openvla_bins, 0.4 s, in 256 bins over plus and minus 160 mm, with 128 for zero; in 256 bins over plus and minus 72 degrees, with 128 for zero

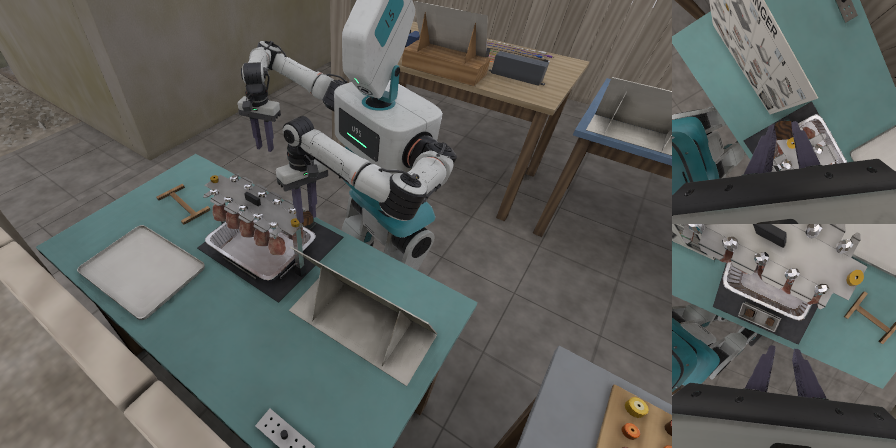R -246 -271 1398, 1 71 70, -94 -24 25, 33. L -84 -26 1139, 2 76 64, -85 35 -39, 29. Base. Camera 1091, -1 -71 -70

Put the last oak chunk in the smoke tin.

128 128 128 128 128 128 66 112 103 153 127 140 139 0 128 128 128
